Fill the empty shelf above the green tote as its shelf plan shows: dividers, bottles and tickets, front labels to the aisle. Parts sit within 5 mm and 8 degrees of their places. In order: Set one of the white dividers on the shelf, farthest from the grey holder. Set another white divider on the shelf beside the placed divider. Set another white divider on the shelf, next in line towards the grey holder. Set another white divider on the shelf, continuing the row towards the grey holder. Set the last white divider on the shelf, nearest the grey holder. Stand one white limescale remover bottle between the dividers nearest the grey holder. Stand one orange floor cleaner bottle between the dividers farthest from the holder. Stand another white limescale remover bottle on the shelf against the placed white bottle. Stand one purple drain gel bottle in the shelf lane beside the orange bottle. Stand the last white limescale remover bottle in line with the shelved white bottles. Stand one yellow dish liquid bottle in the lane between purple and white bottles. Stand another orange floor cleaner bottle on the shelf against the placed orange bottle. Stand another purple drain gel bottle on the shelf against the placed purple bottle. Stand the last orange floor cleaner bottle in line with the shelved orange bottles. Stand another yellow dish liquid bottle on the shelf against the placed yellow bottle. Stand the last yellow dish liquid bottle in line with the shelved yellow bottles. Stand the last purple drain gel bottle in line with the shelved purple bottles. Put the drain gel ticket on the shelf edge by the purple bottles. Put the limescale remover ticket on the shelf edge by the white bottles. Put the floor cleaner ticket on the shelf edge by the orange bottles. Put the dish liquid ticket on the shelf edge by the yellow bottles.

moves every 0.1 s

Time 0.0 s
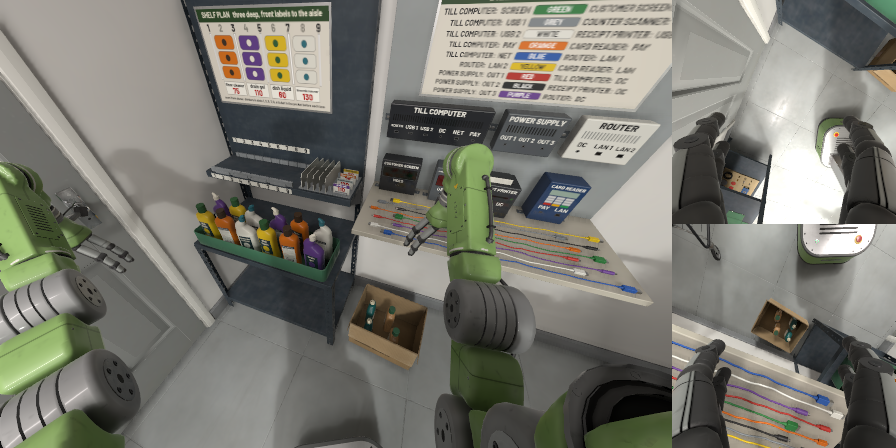C541 R571619363500600500401500489126t518426647i518574647m482574647r482426647e557584292 L340619344500600500599500511126t518574647i518426647m482426647r482574647e392581292

R501500499 L502499498t500499500i500501500m500501500r500499500
L505499499500503500500t500494500i500506500m500506500r500494500
R501499499 L510500499500509500500t500488500i500512500m500512500r500488500
L517501500501517500500t500489500i500511500m500511500r500489500
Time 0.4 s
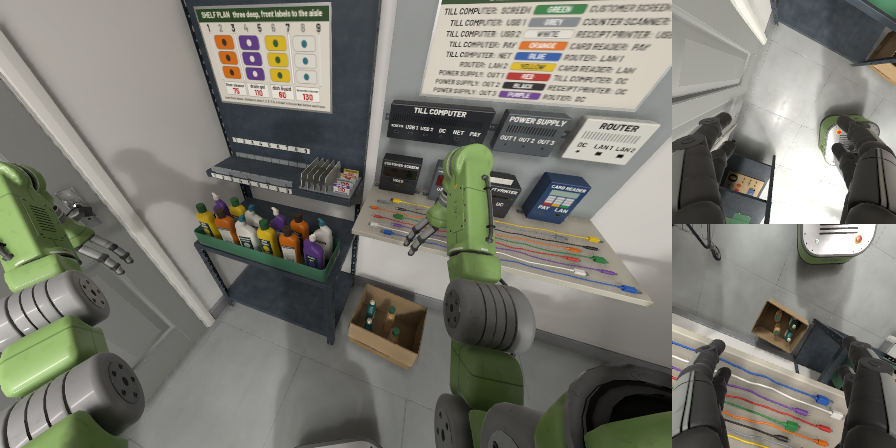C541 R571619363500600500401500489126t518426647i518574647m482574647r482426647e557584292 L342620344500600500600500502113t518565647i518435647m482435647r482565647e393582292

L524502500501524500500t500491500i500511500m500511500r500489500
L529503501501528501500t500494500i500511500m500511500r500489500
L531503501501531501500t500495500i500511500m500511500r500489500
L531504501501532500500t500495500i500511500m500511500r500489500
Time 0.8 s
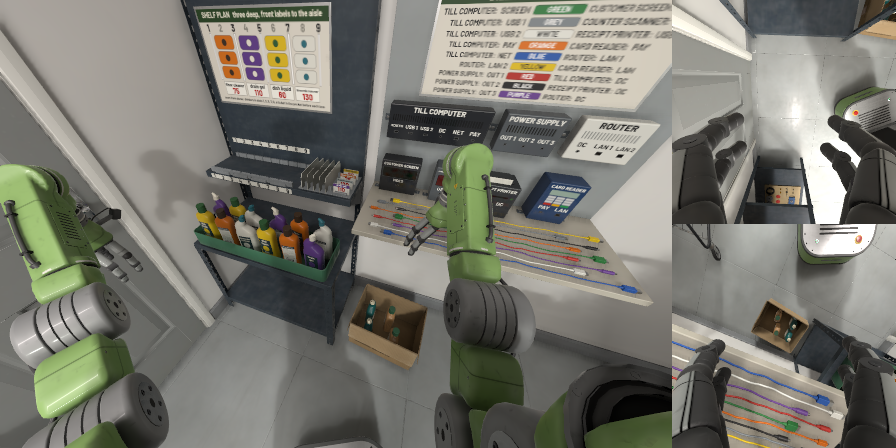C541 R571619363500600500401500489126t518426647i518574647m482574647r482426647e557584292 L353621345499600502592502461091t518556647i518449647m482449647r482551647e400587290

L531503501501532500500t500493500i500511500m500511500r500489500
L531504501500532500500t500492500i500511500m500511500r500489500
L531504501500532501500t500492500i500512500m500512500r500488500
L531504502500532501500t500491500i500512500m500512500r500488500
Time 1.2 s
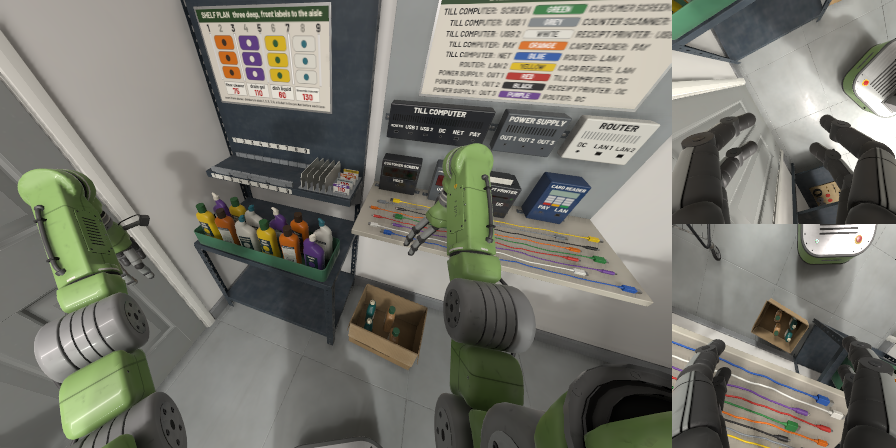C541 R571619363500600500401500489126t518426647i518574647m482574647r482426647e557584292 L366623346499600504565504424068t518546647i518462647m482462647r482538647e409590287

L530503502501531501500t500491500i500512500m500512500r500488500
L531503501501531501500t500492500i500512500m500512500r500488500
L530504501500531501500t500489500i500513500m500513500r500487500
L530504501500532501500t500488500i500511500m500511500r500489500
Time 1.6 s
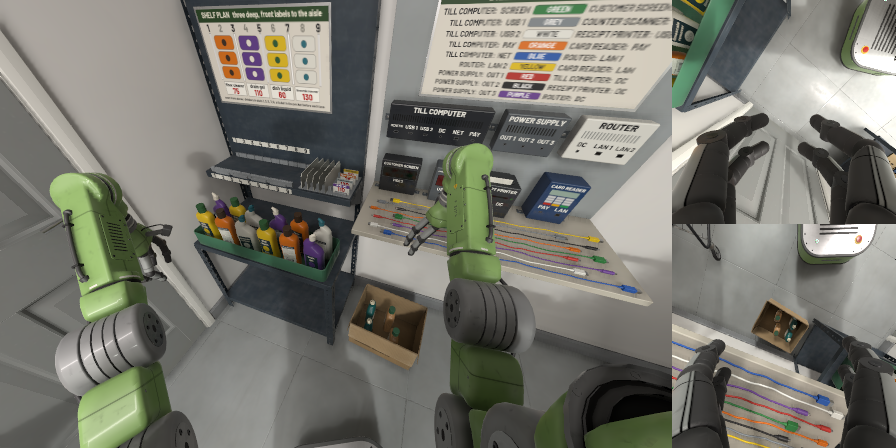C541 R571619363500600500401500489126t518426647i518574647m482574647r482426647e557584292 L378625347499600506524506403041t518534647i518477647m482477647r482523647e417592284

L530504502501532501500t500488500i500506500m500506500r500494500
L530504501501531502500t500487500i500503500m500503500r500497500
L531504501500531502500t500496499i500506498m500506498r500494498
L530503501500531502500t500490496i500517493m500517493r500483493
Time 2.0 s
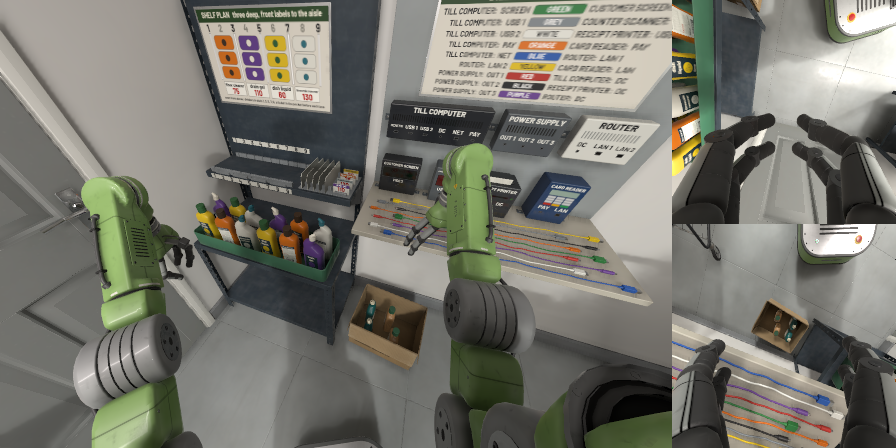C541 R571619363500600500401500489126t518426647i518574647m482574647r482426647e557584292 L391627348499600507478507403022t518522646i518484646m482484646r482516646e424594280

L530504502501531502500t500498500i500501500m500501500r500499500e516499494
L530504502501531502500t500492498i500506498m500506498r500494498e515503495
L530504501501531502500t500501502i500491503m500491503r500509503e514507496
L529504501500531503500t500501501e513509496
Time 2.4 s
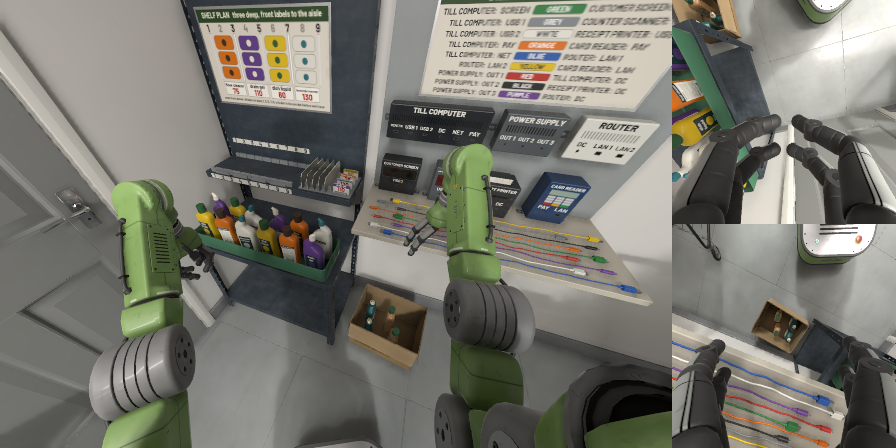C541 R571619363500600500401500489126t518426647i518574647m482574647r482426647e557584293 L403629349499600510437507423013t518516646i518487645m482487645r482513645e431595277

L529503501500531503500
L530504501501531503500
L530504501501532503500
L529504501501531503500
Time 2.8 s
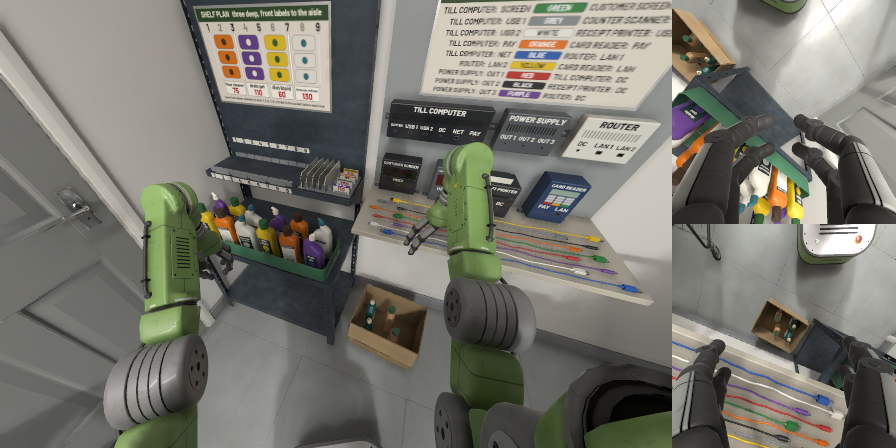C541 R571619363500600500401500489126t518426647i518574647m482574647r482426647e556584293 L416630350498599511409503460019t518518646i518482646m482482646r482518646e437597275

L527503501500528503500
Re500499502 L522502501500522502500e507517505
L515502500500516501500e504516505
L508502500500509501500e502508502
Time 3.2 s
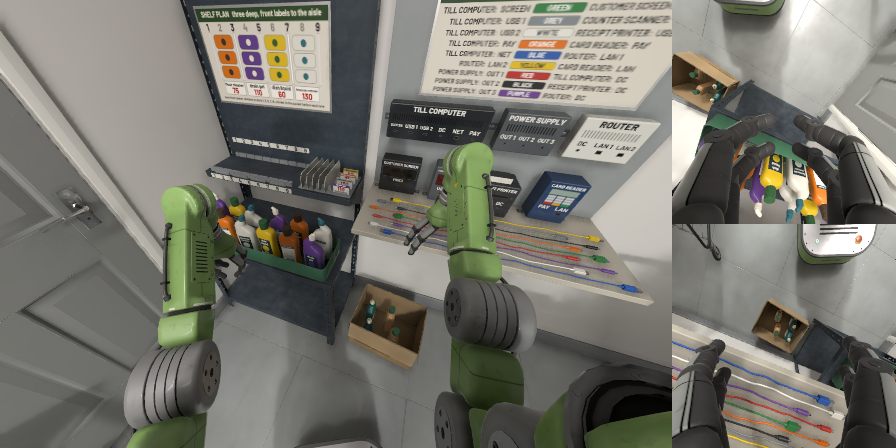C541 R571619363500600500401500489126t518426647i518574647m482574647r482426647e556583292 L424631351498599512401500488020t518518646i518482646m482482646r482518646e440601275

Re500499501 L502500499500504500500e501502502
Le499500501
hold
L500500499
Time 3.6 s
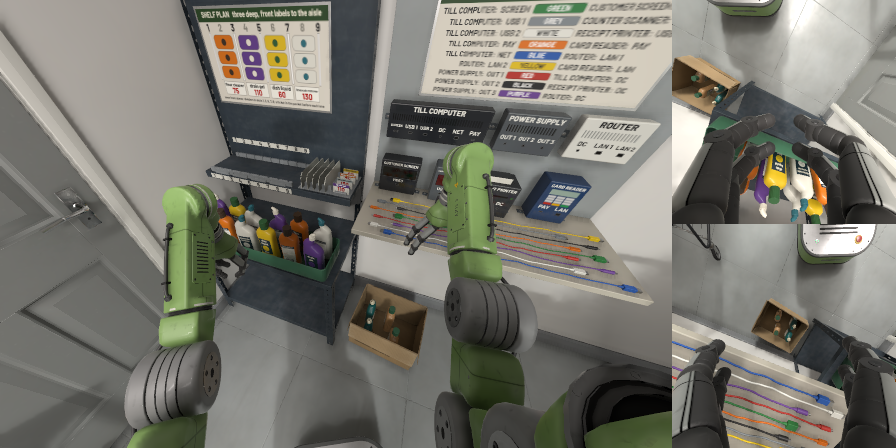C541 R571619363500600500401500489126t518426647i518574647m482574647r482426647e556583292 L424631351499599512401500490020t518518646i518482646m482482646r482518646e440602275

hold
R500498499 L500498499
R500494499e500497502 L500494499e500496501
R500489498e500492501 L500489499e500491501
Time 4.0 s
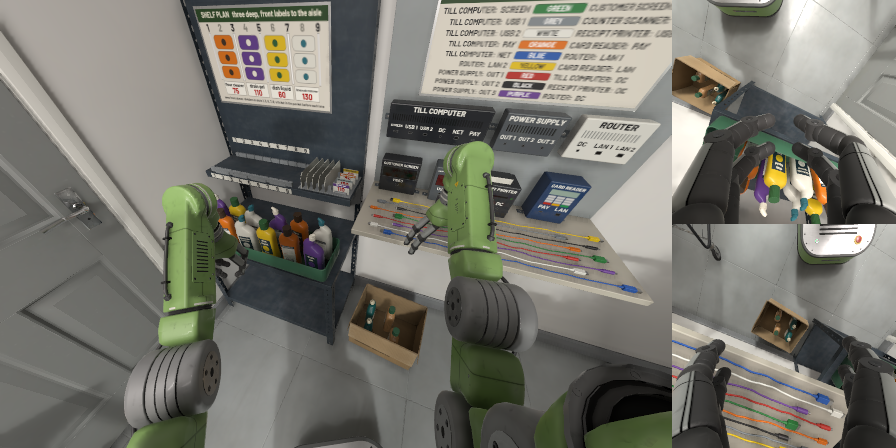C541 R571618363500600500401500489126t518426647i518574647m482574647r482426647e556583292 L425631351499599512401500490020t518518646i518482646m482482646r482518646e440602275

R500484498e500487502 L500484499e500486502
R499480499e500483502 L500480498e500483502
R500480499e500482502 L500480498e500482501
R500480499e500481501 L499480499e500481501
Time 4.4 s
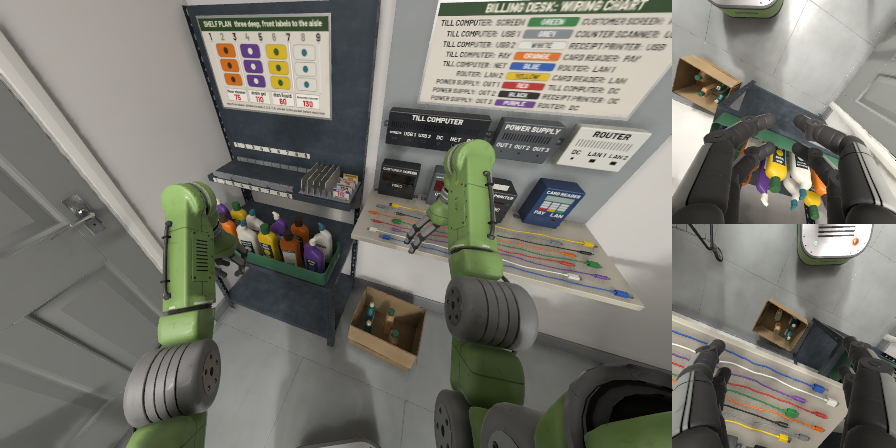C541 R571617363500600500401500489126t518426647i518574647m482574647r482426647e556583293 L425630351499599512401500490020t518518646i518482646m482482646r482518646e440602275

R500481499e500482501 L500481499e500481501
R500480499e500481501 L500480499e500481501
R500480498e500481501 L500480499e500481502
R500480498e500481501 L499480499e500481502
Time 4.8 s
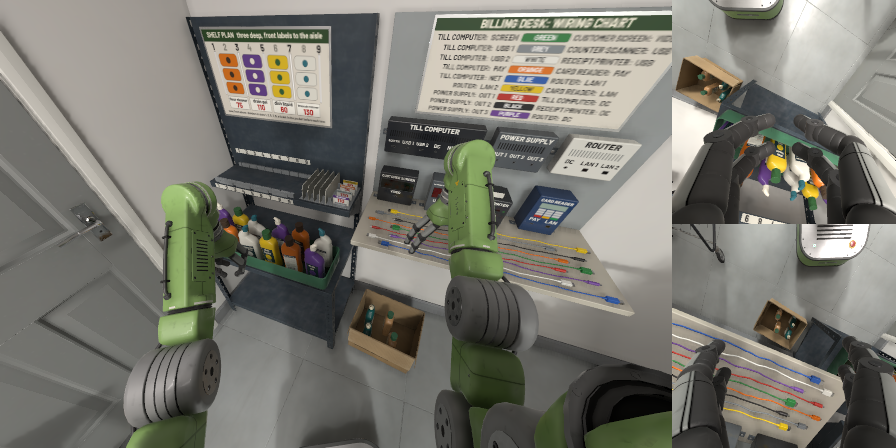C541 R571617363500600500401500489126t518426647i518574647m482574647r482426647e556583292 L425630351499599512401500490020t518518646i518482646m482482646r482518646e440602275

R500481499e500482502 L499481499e500482501
R499481499e500482502 L500481499e500482501
R499480499e500482502 L500481499e500482501
R500480499e500482501 L500480499e500482501
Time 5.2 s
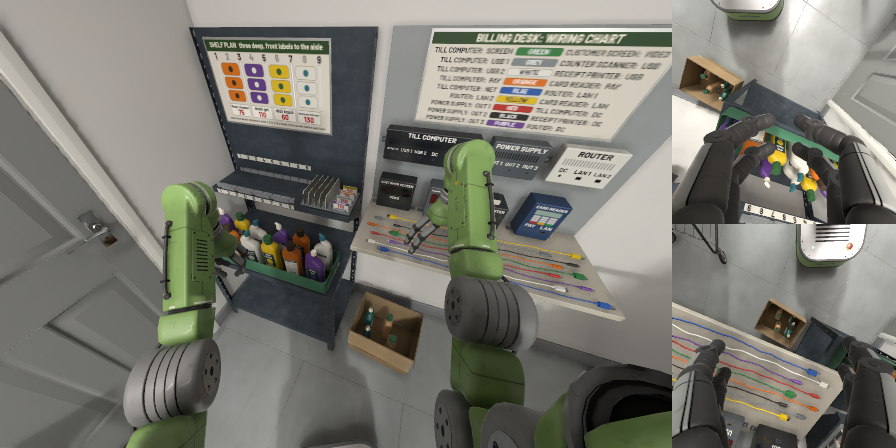C541 R571617363500600500401500489126t518426647i518574647m482574647r482426647e556583292 L425630351499599512401500490020t518518646i518482646m482482646r482518646e440602275

R500480499e500482501 L500480498e500482501
R500482498e500483501 L500482499e500483501
R500484498e500484501 L500484499e500484501
R500483499e500483502 L500483499e500483501
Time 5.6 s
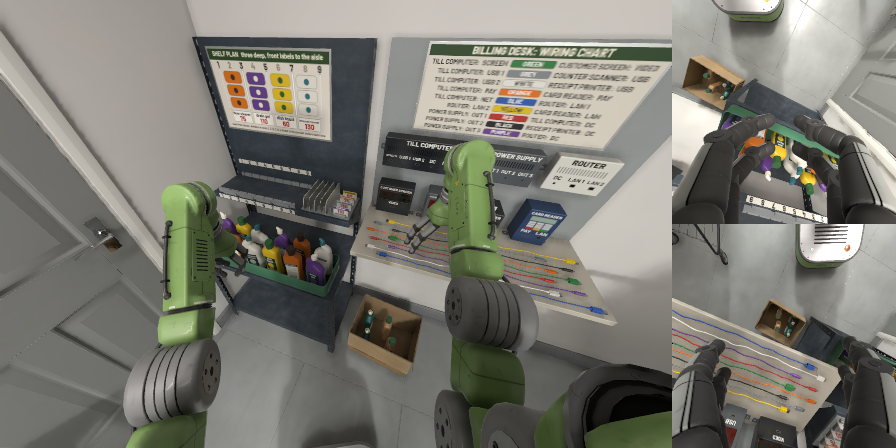C541 R571617363500600500401500489126t518426647i518574647m482574647r482426647e556583292 L425630351499599512401500490020t518518646i518482646m482482646r482518646e440602275

R500481499e500482502 L500481499e500482501
R499480499e500482502 L500481498e500482501
R500481498e500482501 L500481498e500482501
R500481498e500482501 L499481499e500482501
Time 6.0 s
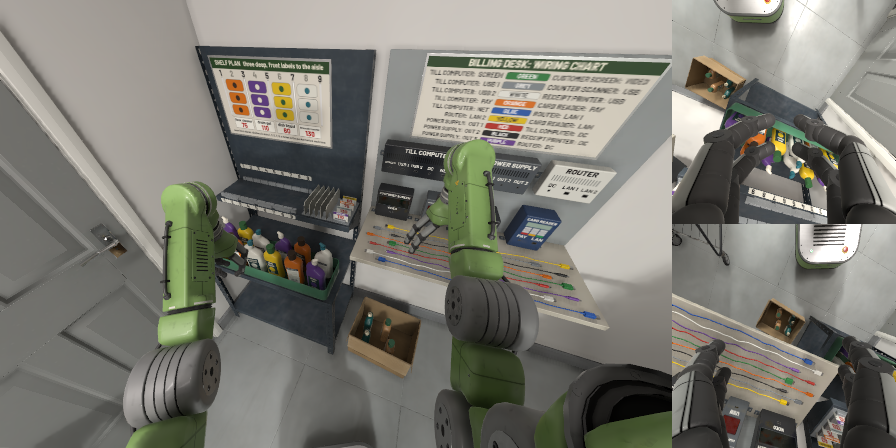C541 R571617363500600500401500489126t518426647i518574647m482574647r482426647e556583292 L425630351499599512401500490020t518518646i518482646m482482646r482518646e440602275

R500482498e500483502 L499482499e500483502
R499483499e500484502 L500483499e500484501
R500482499e500483502 L500482499e500483501
R500481499e500483502 L500481499e500483501
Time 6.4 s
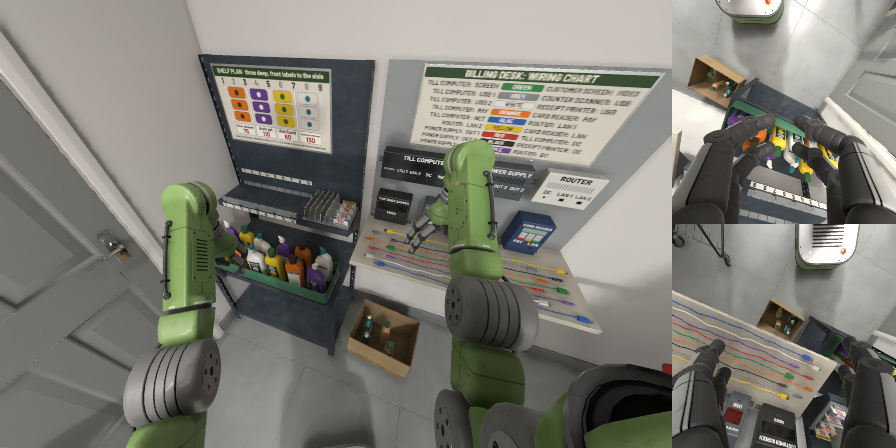C541 R571617363500600500401500489126t518426647i518574647m482574647r482426647e556583292 L425630351499599512401500490020t518518646i518482646m482482646r482518646e440602275

R500482498e500484502 L500482498e500484501
R499484498e500485501 L500484498e500485501
R499484498e500485502 L500484498e500485501
R500485499e500486502 L500485499e500485501
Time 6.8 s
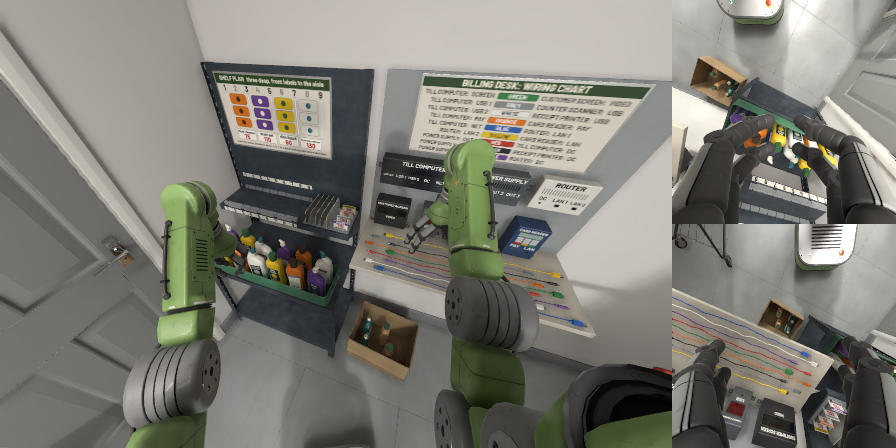C541 R571617363500600500401500489126t518426647i518574647m482574647r482426647e556583292 L425630351499599512401500490020t518518646i518482646m482482646r482518646e440601275

R500486499e500486502 L499486499e500486501
R500488499e500488501 L499488499e500488501
R500492498e500493501 L500493499e500492500
Le500498501
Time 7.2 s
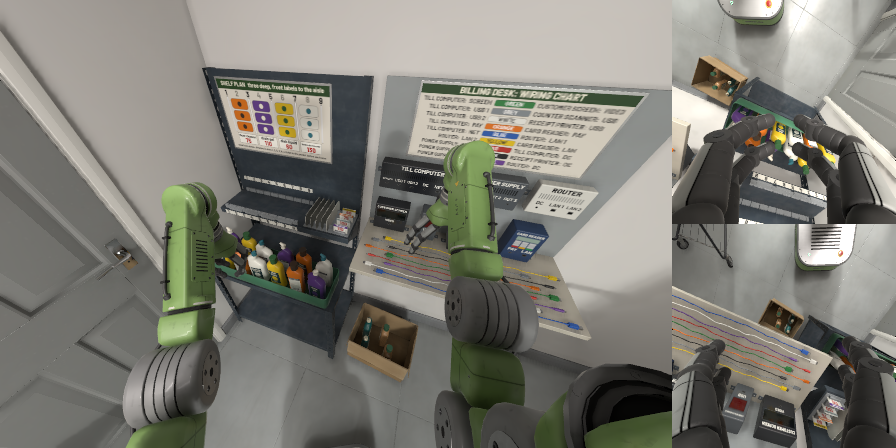C541 R571618363500600500401500489126t518426647i518574647m482574647r482426647e556583292 L424630351499599512401500489020t518518646i518482646m482482646r482518646e440601275

Re500500501 L500499498e500500501
hold
hold
hold
B501501499
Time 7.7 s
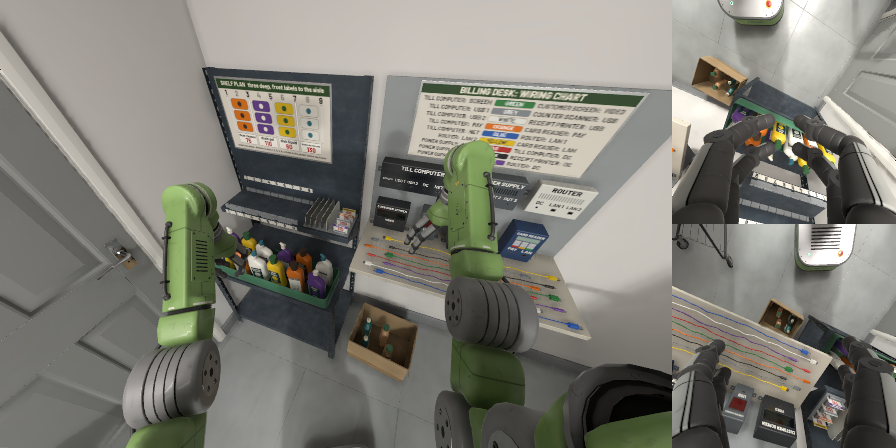C541 R571618363500600500401500489126t518426647i518574647m482574647r482426647e556583292 L424630351499599512401500490020t518518646i518482646m482482646r482518646e440601275

B504505497
B509510495
B514515492
B519520489
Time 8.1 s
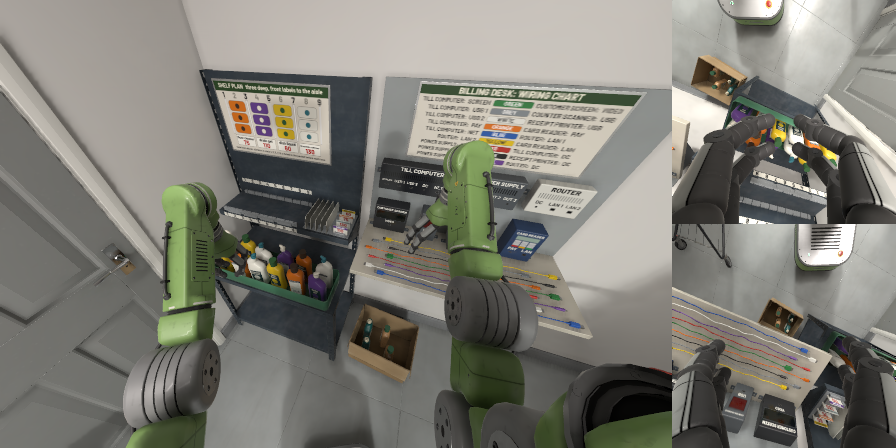C541 R570618364500600500401500489126t518426647i518574647m482574647r482426647e556583293 L424630352499599512401500490020t518518646i518482646m482482646r482518646e440601275

B524525486
R497499501 B528530484
B532534481
B536538479
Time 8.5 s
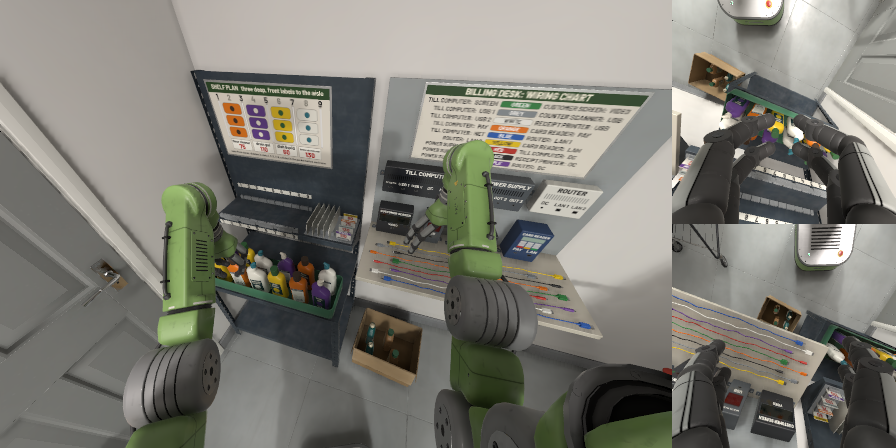C541 R570618364500600500401500489126t518426647i518574647m482574647r482426647e558583292 L424630351499599512401500490020t518518646i518482646m482482646r482518646e442601273

B540541477
B542544475
L499500500 B545547473
B547550472
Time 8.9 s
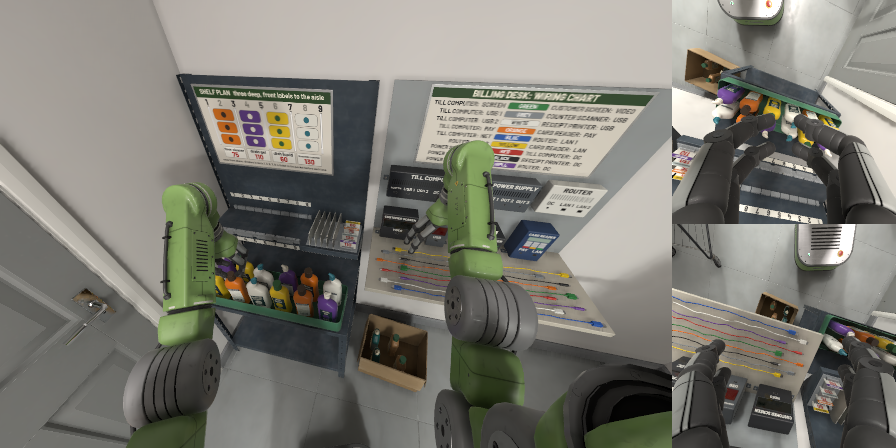C541 R570618364500600500401500489126t518426647i518574647m482574647r482426647e558583292 L424630351499599512401500490020t518518646i518482646m482482646r482518646e442601273

B550552471
B551553470
B552554470
B552554470
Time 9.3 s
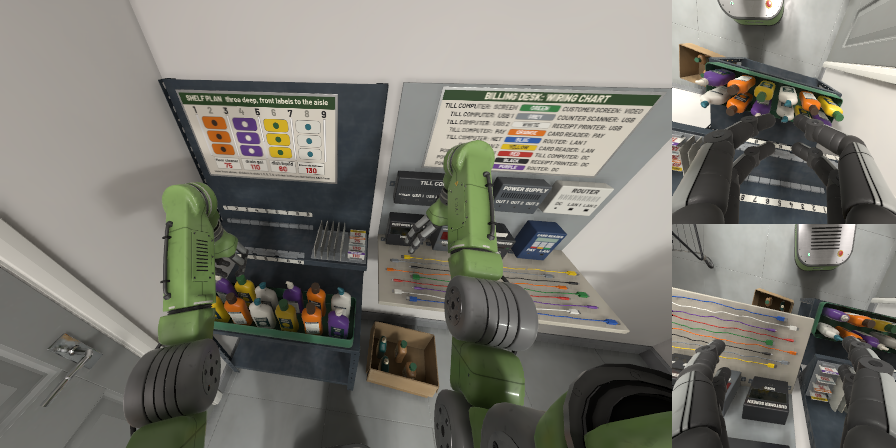C541 R571617364500600500401500489126t518426647i518574647m482574647r482426647e559582291 L425630351499599512401500490020t518518646i518482646m482482646r482518646e443601272

B552554470
B551553470
B550552470
B549551471
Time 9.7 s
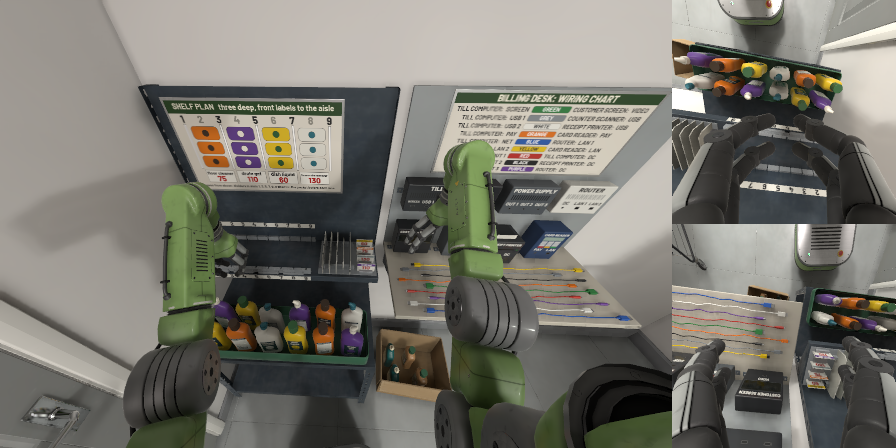C541 R571617363500600500401500489126t518426647i518574647m482574647r482426647e557582292 L425630351499599512401500490020t518518646i518482646m482482646r482518646e441601275

B546549473
B544546474
B541542476
B538539478
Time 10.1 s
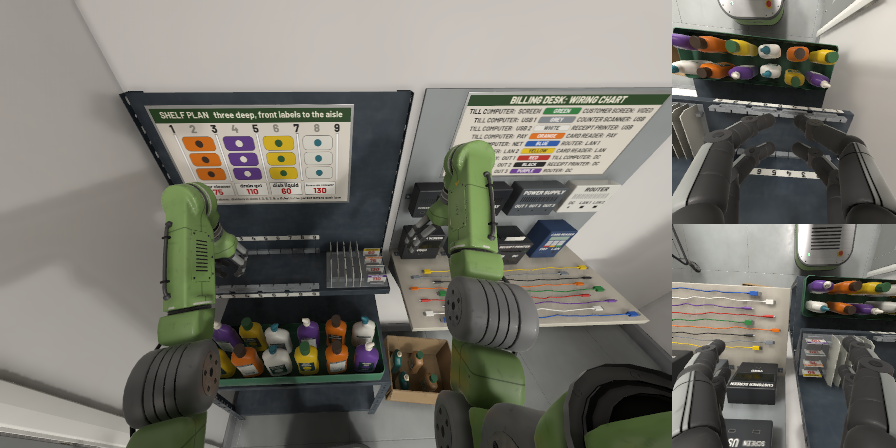C541 R571617363500600500401500489126t518426647i518574647m482574647r482426647e559582291 L425630351499599512401500490020t518518646i518482646m482482646r482518646e443601272

B534536480
B530532482
B525528485
B521523488
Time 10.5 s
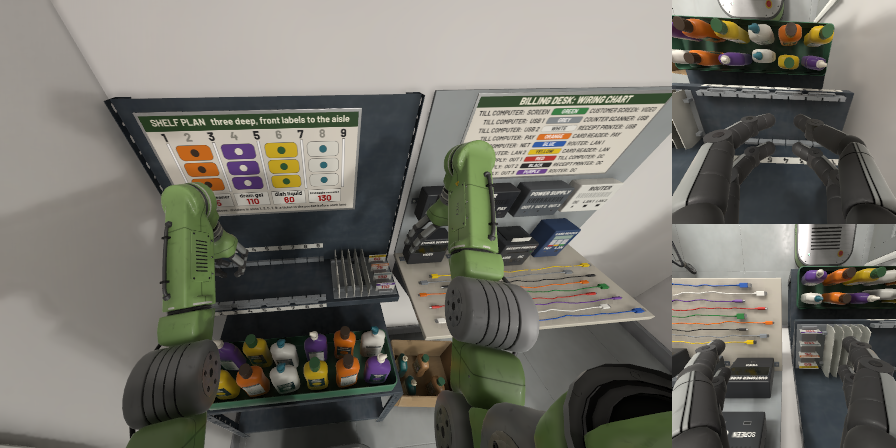C541 R571617363500600500401500489126t518426647i518574647m482574647r482426647e558582290 L425630351499599512401500490020t518518646i518482646m482482646r482518646e442600273

B516518490
B512512493
B507507496
hold
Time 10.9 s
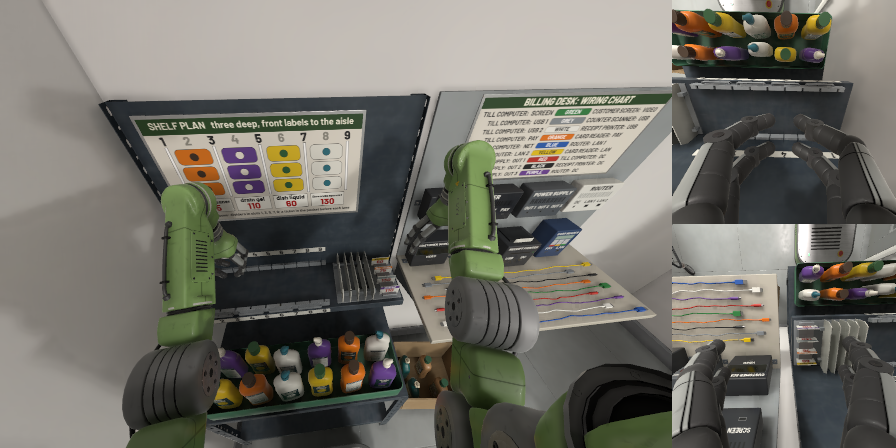C541 R571617363500600500401500489126t518426647i518574647m482574647r482426647e558582291 L425630351499599512401500490020t518518646i518482646m482482646r482518646e441601274

hold
hold
hold
hold
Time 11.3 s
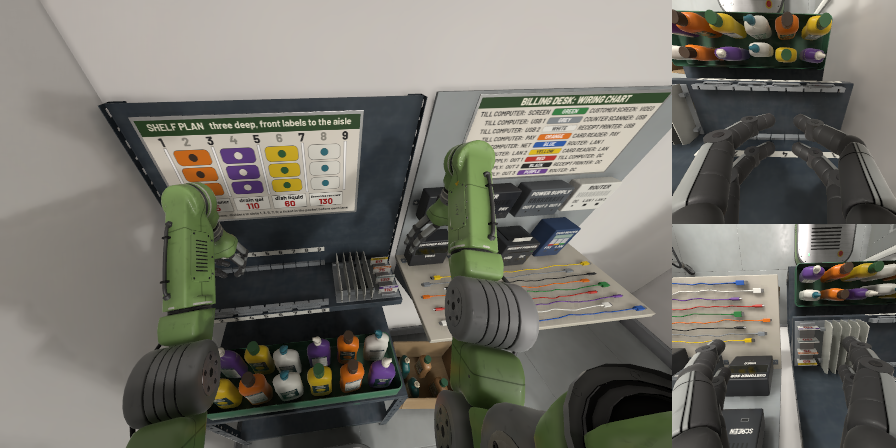C541 R570617363500600500401500489126t518426647i518574647m482574647r482426647e556582293 L424630351499599512401500490020t518518646i518482646m482482646r482518646e440601275

hold
R496508501502500500500t500504500i500496500m500496500r500504500 L508504502
R495519501505500499500t500510500i500490500m500490500r500510500 L520507504499500500500
R493533502508500499500t500512500i500489500m500489500r500511500 L534512508
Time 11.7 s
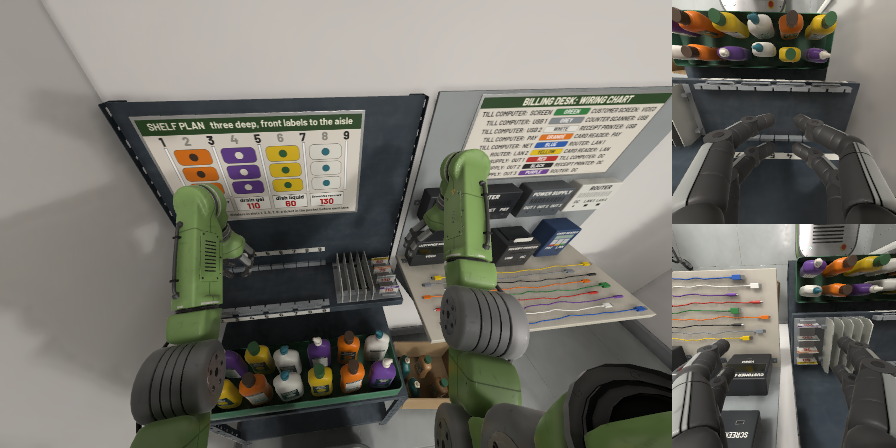C541 R569623364501600505401501489117t518434647i518566647m482566647r482434647e556588291 L430633352499599511401500490020t518518646i518482646m482482646r482518646e442602275

R491541502511500499500t500510500i500489500m500489500r500511500 L544515511498500500500
R489545503512500499500t500507500i500489500m500489500r500511500 L552519513
R489542503511500498500t500505500i500489500m500489500r500511500e496536492 L556521515498500499500e521507514
R491531503509500498500t500505500i500489500m500489500r500511500e496516490 L557522515498500499500e522505515
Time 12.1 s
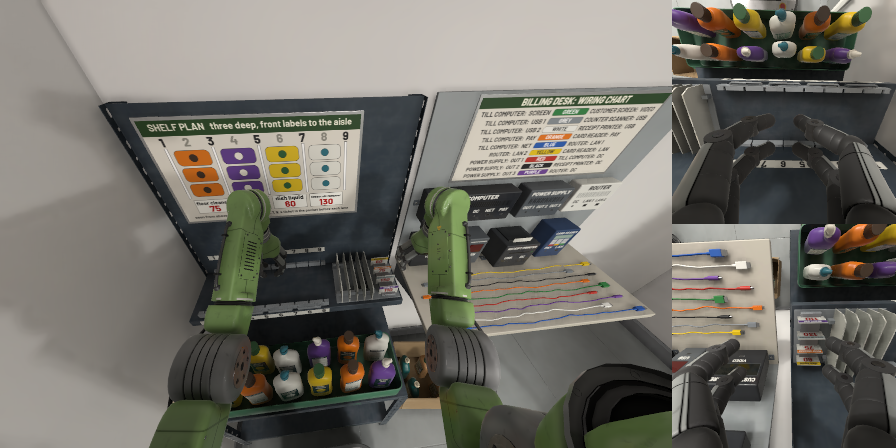C541 R565642367503598518401505490093t518444647i518553647m482553647r482447647e553610286 L452642359499600507401500490020t518518646i518482646m482482646r482518646e449606281

R493519502507500499500t500506500i500489500m500489500r500511500e497505490 L557522515499500499500e523506517
R496509499505500500500t500507500i500489500m500489500r500511500 L557522515499500499500
Rt500508500i500489500m500489500r500511500 L557521515499500499500
Rt500509500i500489500m500489500r500511500 L558521515499500499500
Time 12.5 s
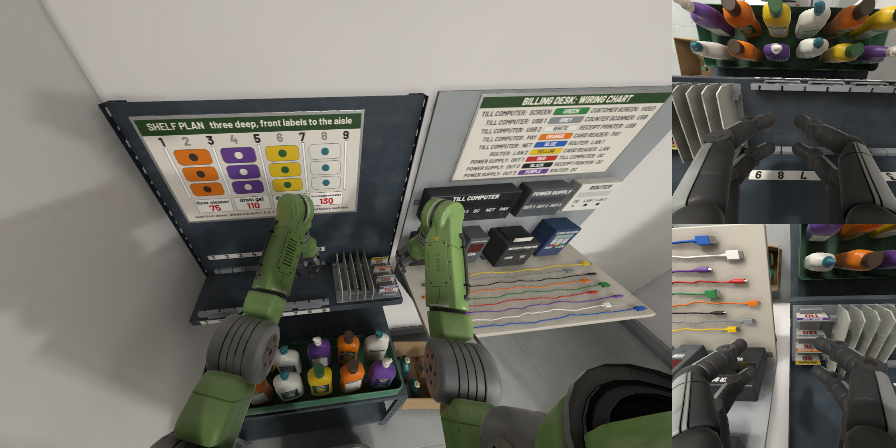C541 R564644367503597524401506490071t518453647i518539647m482539647r482461647e552612281 L476650366499600504401499489020t518518646i518482646m482482646r482518646e460607289

Rt500509500i500488500m500488500r500512500 L557523515499500499500
Rt500509500i500488500m500488500r500512500 L554524515499500499500
Rt500510500i500487500m500487500r500513500 L550526513
Rt500512499i500487499m500487499r500513499 L537525509
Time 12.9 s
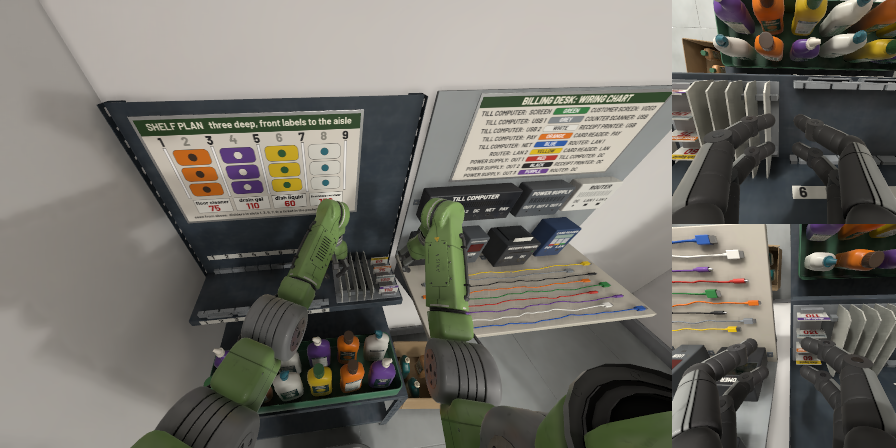C541 R564645367503597524401506490044t518465647i518525647m482525647r482475647e551612280 L498661371499600501401499490020t518518646i518482646m482482646r482518646e471607298

R499499498t500512499i500494499m500494499r500506499 L523523505501500498500
Rt500512500i500495500m500495500r500505500 L510517502
Ri500499500m500499500r500501500 L502510500501500499500
Rt500504499i500489497m500489497r500511497 L499504499
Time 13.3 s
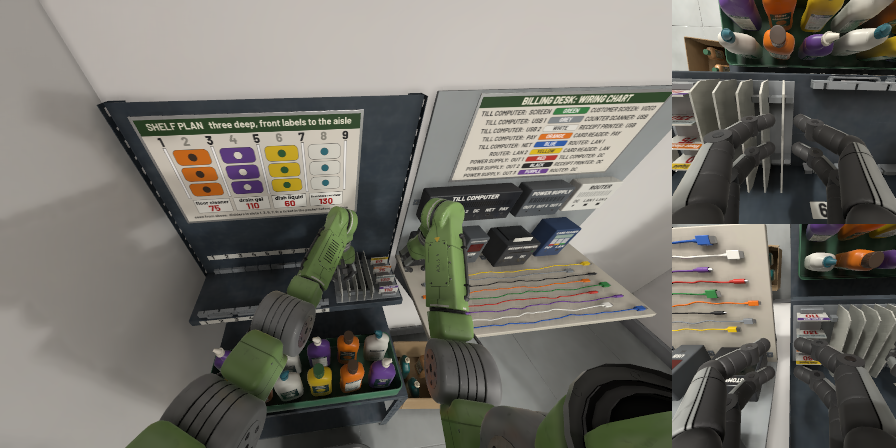C541 R564645367503597524401506490026t518478647i518519647m482519647r482481647e551612280 L503667373500600501401500489020t518518646i518482646m482482646r482518646e474607300

R499499499t500502500i500499500m500499500r500501500
Rt500503499i500497499m500497499r500503499
Rt500511497i500489496m500489496r500511496
Rt500500501i500502500m500502500r500498500
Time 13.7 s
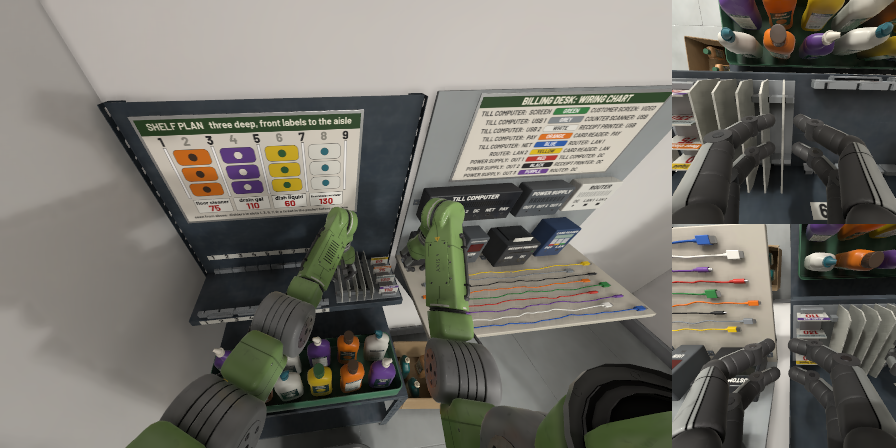C541 R564645367503597524401506490009t518485645i518510644m482510644r482490644e552612280 L503668373500600502401500489020t518518646i518482646m482482646r482518646e474608300

Rt500499501i500506502m500506502r500494502
hold
hold
R498499498 L498499498
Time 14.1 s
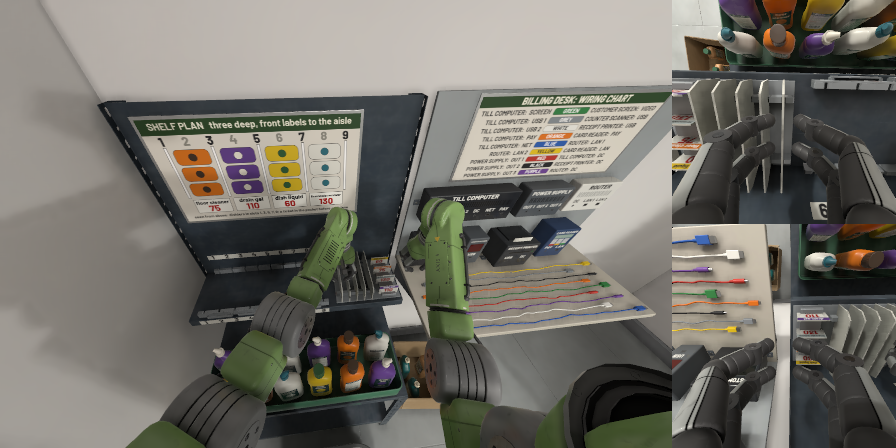C541 R564645367503597524401506490020t518482646i518518647m482518647r482482647e552612280 L503668373500600502401500490020t518518646i518482646m482482646r482518646e474608300

R498498497 L498498497
hold
hold
hold
hold
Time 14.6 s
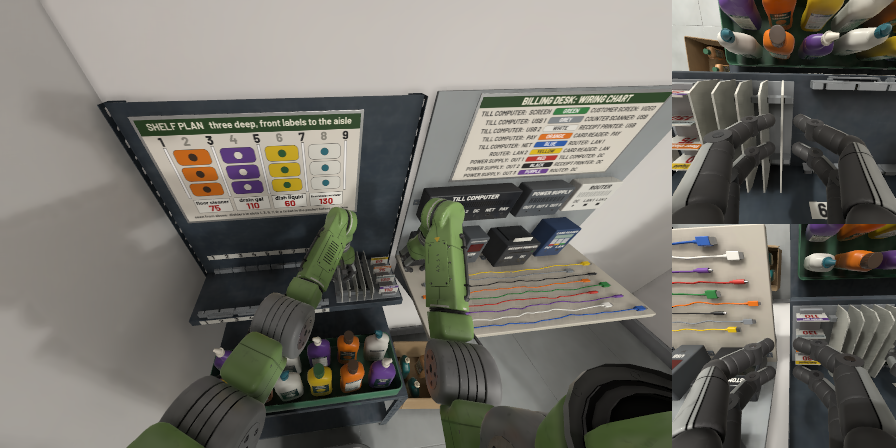C541 R563644367503597524401506490020t518482646i518518647m482518647r482482647e551612280 L503668373500600502401500490020t518518646i518482646m482482646r482518646e474608299

L499506498t500496500i500504500m500504500r500496500
L499513498t500495500
L499515498t500495500i500504500m500504500r500496500
L500512498t500495500i500504500m500504500r500496500
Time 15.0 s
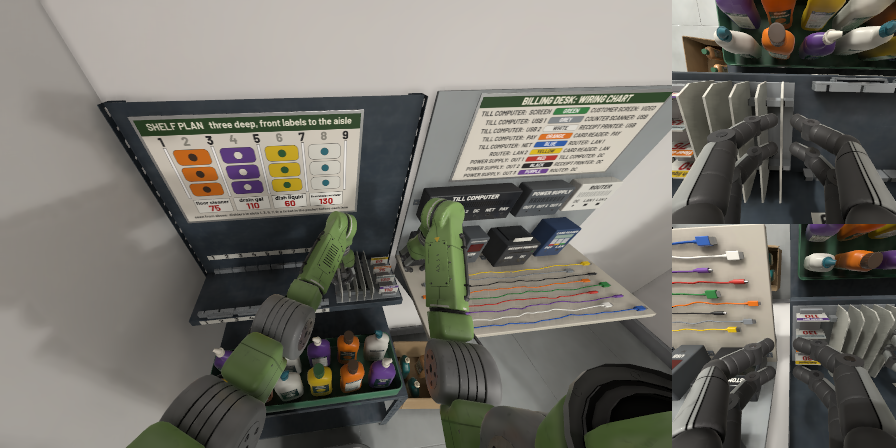C541 R563644367503597524401506490020t518482646i518518647m482518647r482482647e551612280 L503672373500600501401500490012t518513646i518486646m482486646r482514646e474609299

L500508498t500495500i500504500m500504500r500496500
L500504498t500495500i500504500m500504500r500496500
L500501498t500495500i500504500m500504500r500496500
L500501498t500495500i500504500m500504500r500496500
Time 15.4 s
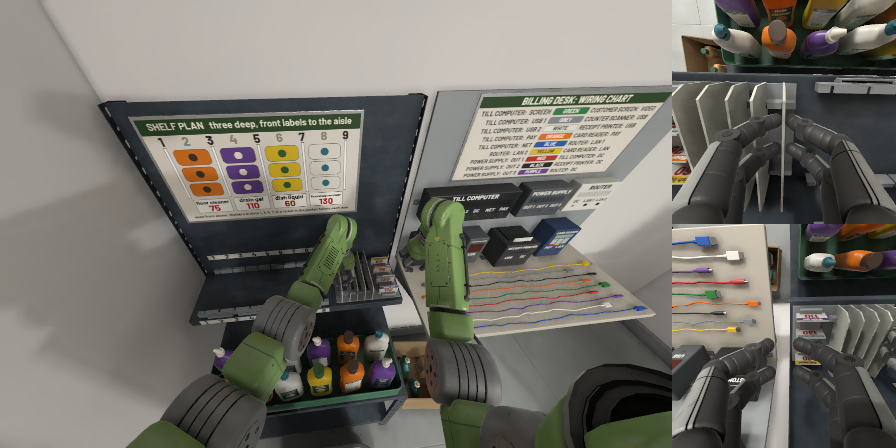C541 R563644367503597524401506490020t518482646i518518647m482518647r482482647e552612280 L503674373500600502401500490001t518508647i518491646m482490646r482510646e474610299

Lt500501500i500499500m500505500r500495500
L499499498t500501499m500499500r500495500
L499491498t500490495i500512494m500512494r500489494
L499482498t500481490i500524487m500524486r500477486
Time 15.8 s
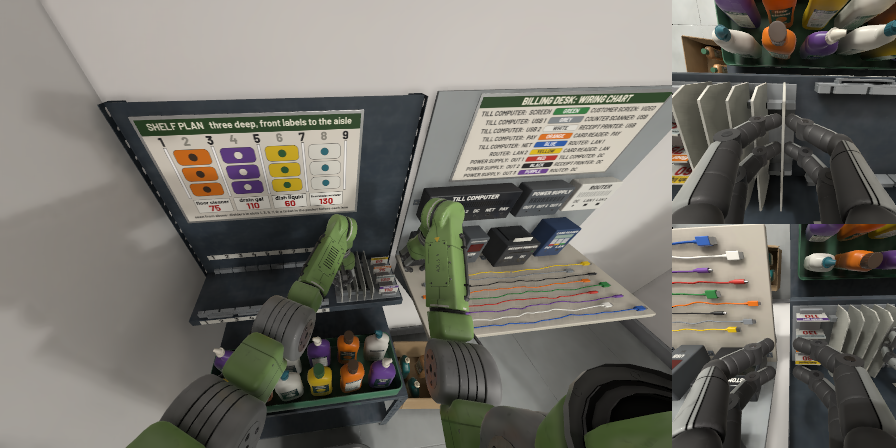C541 R563644367503597524401506490020t518482646i518518647m482518647r482482647e552612280 L503673372500600501401500489000t518507646i518491646m482491647r482506647e474610299

L496473497t500476487i500532480m500533479r500469479
L489471493r500471480
L474474488499499500500m500531481r500471481
L459479485
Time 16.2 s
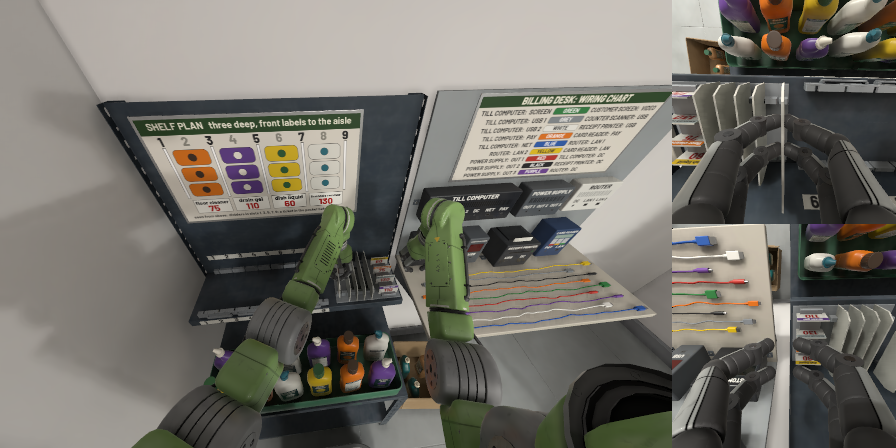C541 R563644367503597524401506490020t518482646i518518647m482518647r482482647e551612280 L498662370500600502401500489000t518504646i518492645m482493646r482505645e471609297

L446486485499500500500i500532480
L439492488
L435496490
L435498491
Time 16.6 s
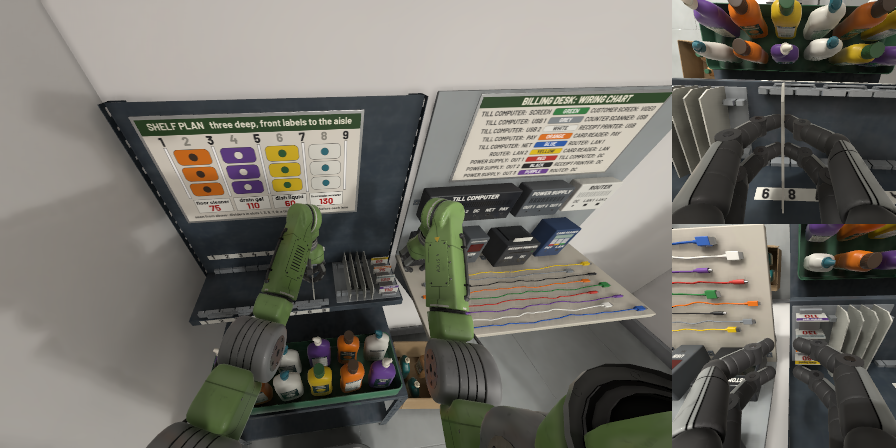C541 R564644367503597524401506490020t518482646i518518647m482518647r482482647e552612280 L475658365501600502401501489000t518504646i518492645m482493646r482505645e460613290

Re500501501 L435499491e472499490
L436499491500500501500
L436500492
L436501492
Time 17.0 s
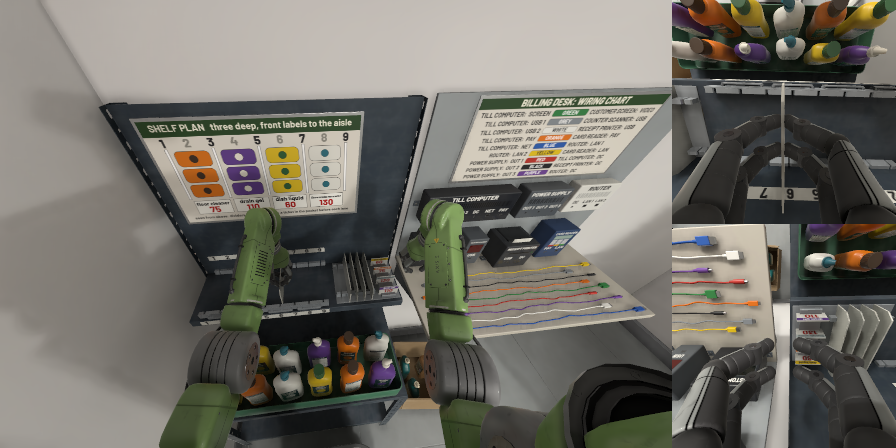C541 R564645367503597524401506490020t518482646i518518647m482518647r482482647e552613280 L449659362501600502401501489000t518504646i518492645m482493646r482505645e449615286

L436500492
L436501492
L436500493
L437501493
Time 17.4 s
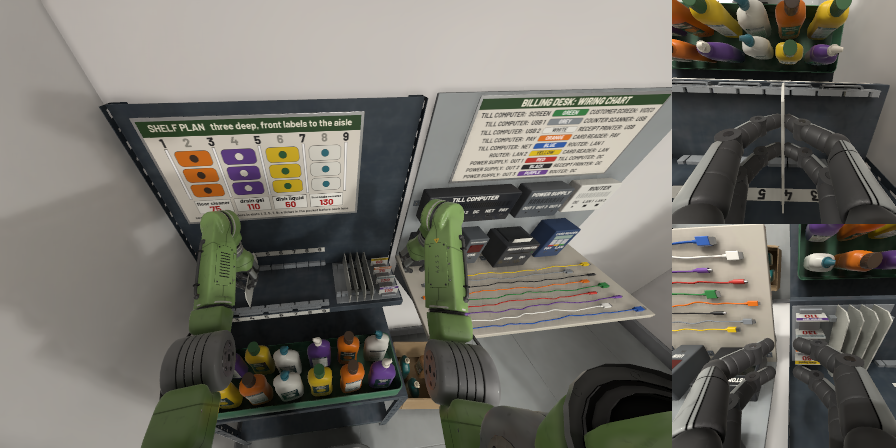C541 R564645367503597524401506490020t518482646i518518647m482518647r482482647e552613280 L422660360501600502401501489000t518504646i518492645m482493646r482505645e438614285

L438503493499500501500
L438504495
L440507498
L445511501501500501500r500472482
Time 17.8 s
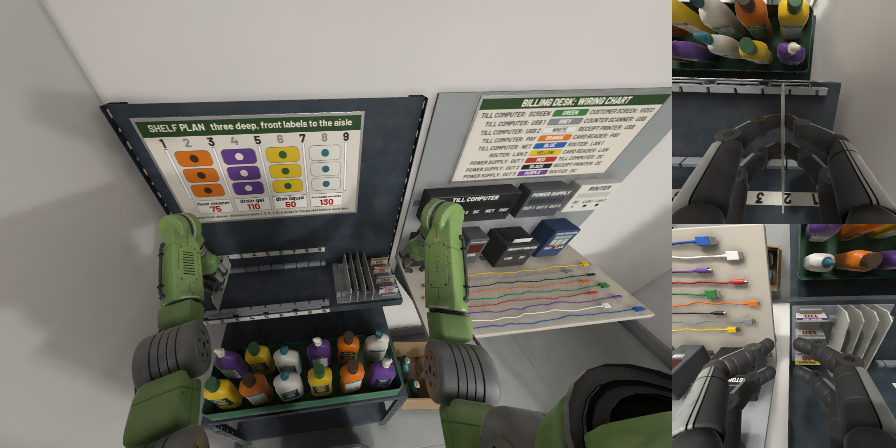C541 R564645367503597524401506490020t518482646i518518647m482518647r482482647e552613280 L396662358501600500401501489000t518504646i518492645m482493646r482505645e426611288

L459516504
L474519505
L489514503
L497508501
